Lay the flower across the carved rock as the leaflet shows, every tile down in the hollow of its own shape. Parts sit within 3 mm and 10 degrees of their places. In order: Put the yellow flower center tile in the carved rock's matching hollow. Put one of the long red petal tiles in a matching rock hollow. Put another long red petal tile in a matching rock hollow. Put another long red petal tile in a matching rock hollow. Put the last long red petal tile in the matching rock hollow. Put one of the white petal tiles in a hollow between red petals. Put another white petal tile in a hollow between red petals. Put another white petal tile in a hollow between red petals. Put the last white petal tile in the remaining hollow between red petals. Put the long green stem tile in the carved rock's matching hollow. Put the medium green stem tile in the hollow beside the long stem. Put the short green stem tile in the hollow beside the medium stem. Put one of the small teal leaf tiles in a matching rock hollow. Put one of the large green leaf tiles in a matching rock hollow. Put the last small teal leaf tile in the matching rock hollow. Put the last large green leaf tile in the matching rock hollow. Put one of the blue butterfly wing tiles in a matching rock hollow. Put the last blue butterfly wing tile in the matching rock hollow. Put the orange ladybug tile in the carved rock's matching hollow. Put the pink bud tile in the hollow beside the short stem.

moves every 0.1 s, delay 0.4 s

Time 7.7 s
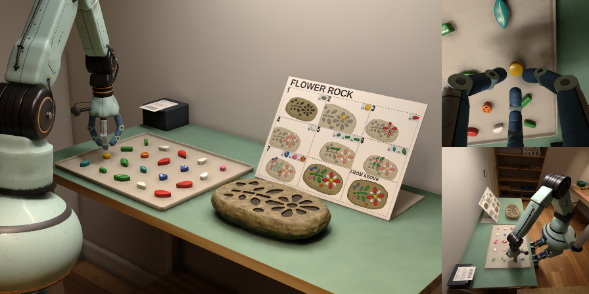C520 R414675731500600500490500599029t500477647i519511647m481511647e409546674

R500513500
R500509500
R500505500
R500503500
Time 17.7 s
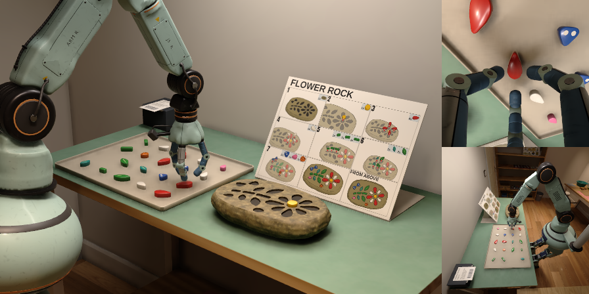C520 R478678678500600500524500597035t500475647i522513647m478513647e440542650

hold
R500501500
hold
hold
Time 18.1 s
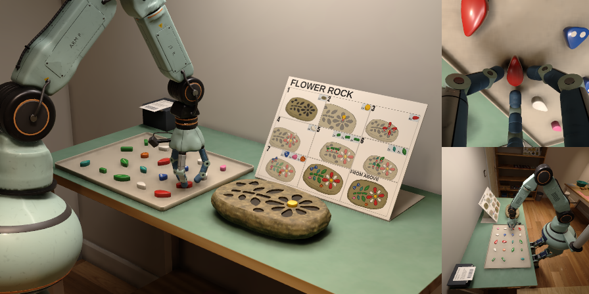C520 R478682678500600500525500597035t500475647i522513647m478513647e442545652

Rt500506500i495497500m505497500
hold
Rt500506500i495497500m505497500
Rt500506500i495497500m505497500
Rt500502499i497498499m503498499
Rt500504498i495497497m506497497
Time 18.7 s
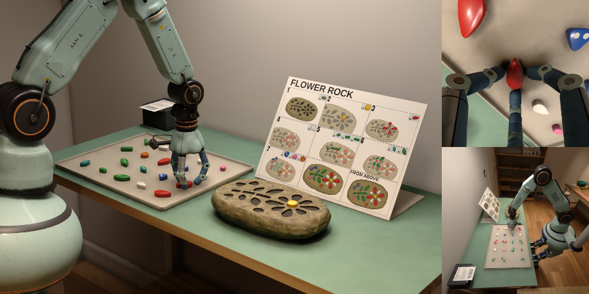C520 R478683678500600500525500597033t500476647i521512647m479512647e442545652

R500497500
R501490500m505497497
R505482496500501500500
R511474490500503500500
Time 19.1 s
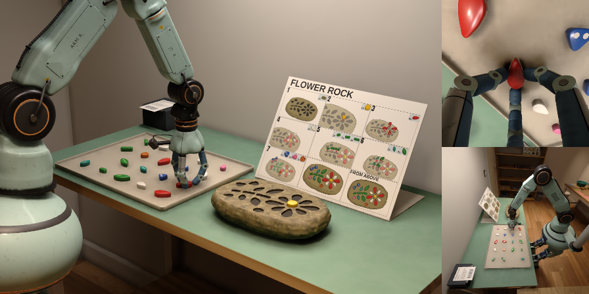C520 R478683678500600500525500597024t500481647i518510648m482510648e442545652

R521471483500506500500
R530473475500508500500
R537477470500509500500
R540483467499509500500
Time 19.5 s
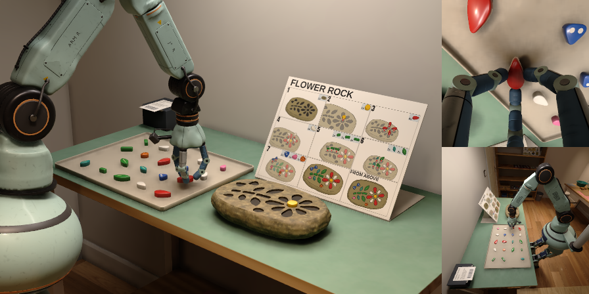C520 R480676676500600500527500596023t500481647i518510647m483510647e439541648

R542488466499509500500
R542492466500509500500
R542495466500509500500
R542497466499509499500
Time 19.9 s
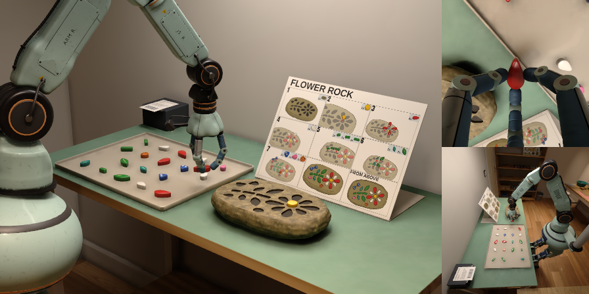C520 R493666666500600501537499593023t500481647i518510647m483510647e440539642

R543499465499509499500
R542500466500509499500
R543500465500509500500
R543500465499509500500
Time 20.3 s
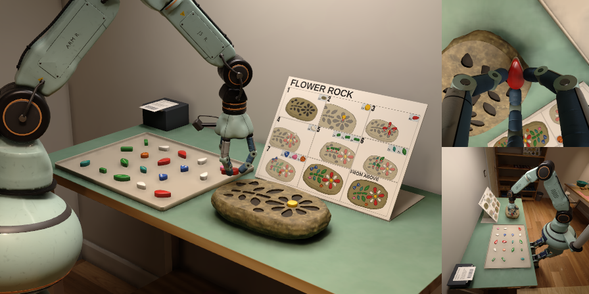C520 R514663649500600500551500586023t500481647i518510647m483510647e450543634

R543501465499509499500
R543501465500509499500
R540501467500509499500
R536503470500508499500t500504498m504498498
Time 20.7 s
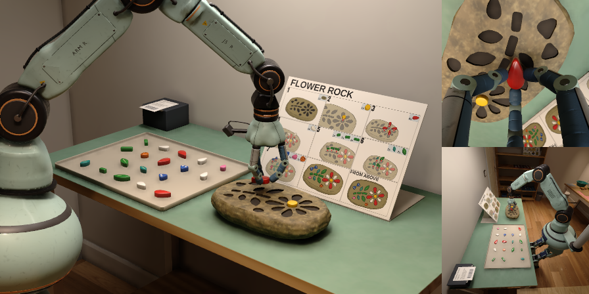C520 R530663636499600501561500579023t500481647i518510647m483510647e458549629

R528505477500506499500
R520506484499505499500
R512505491499503499500
R504503497
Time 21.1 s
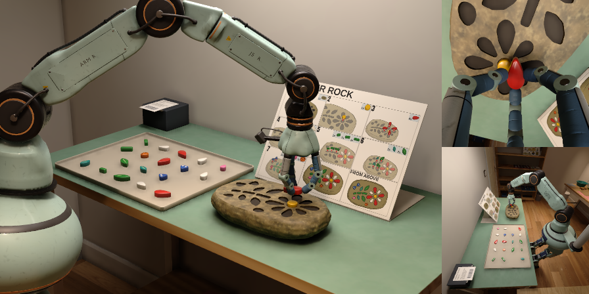C520 R548663621499600500571500571023t500481647i518510647m483510647e469561621

hold
hold
R500500500
R500502500
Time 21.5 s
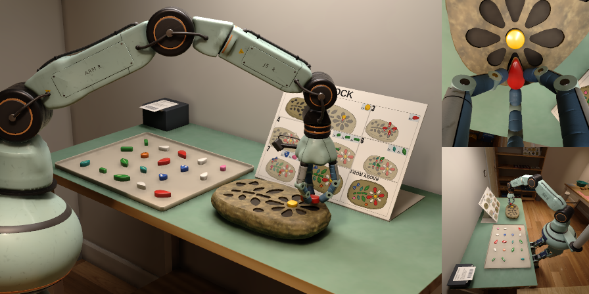C520 R555666615500600500575500566023t500481647i517510647m483510646e475570616

R500505499
R500508500
R500508500
R500507500
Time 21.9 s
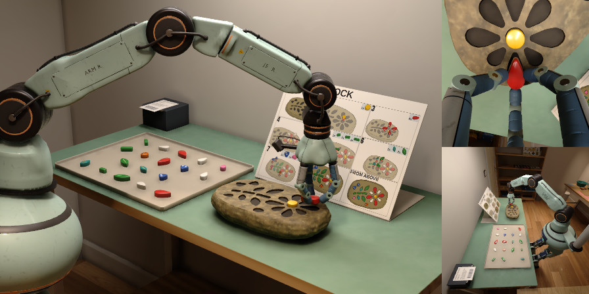C520 R555666615500600500575500566023t500481647i517510647m483510646e475570617

R500505500
R500503500
hold
hold
